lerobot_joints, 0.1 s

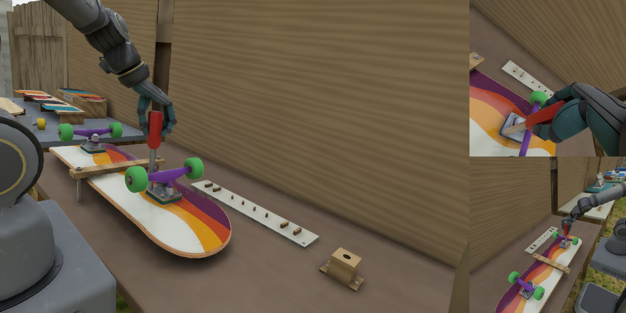R joints 0 -18 33 129 -24 45 63, 368 152 234, -2 -1 -100, 97 -25 -1, 23, tips 12 21 104, 17 56 105, 4 57 106. Torso joints 585. Base. Camera 33 -398 377, 72 64 -28, 68 -72 14
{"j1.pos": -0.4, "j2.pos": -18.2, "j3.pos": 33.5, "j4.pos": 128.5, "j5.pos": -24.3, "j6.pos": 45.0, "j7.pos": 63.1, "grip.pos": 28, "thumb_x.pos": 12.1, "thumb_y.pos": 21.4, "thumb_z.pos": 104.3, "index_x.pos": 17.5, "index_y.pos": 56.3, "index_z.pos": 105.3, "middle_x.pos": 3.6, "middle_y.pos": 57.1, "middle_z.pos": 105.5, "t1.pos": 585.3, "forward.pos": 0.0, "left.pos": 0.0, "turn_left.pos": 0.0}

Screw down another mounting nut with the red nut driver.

{"j1.pos": 5.0, "j2.pos": -3.2, "j3.pos": 47.8, "j4.pos": 116.1, "j5.pos": -36.3, "j6.pos": 72.3, "j7.pos": 106.4, "grip.pos": 9, "thumb_x.pos": 14.1, "thumb_y.pos": 34.0, "thumb_z.pos": 101.4, "index_x.pos": 17.3, "index_y.pos": 48.8, "index_z.pos": 103.2, "middle_x.pos": 4.0, "middle_y.pos": 51.5, "middle_z.pos": 103.5, "t1.pos": 584.3, "forward.pos": 0.0, "left.pos": 0.1, "turn_left.pos": 0.0}
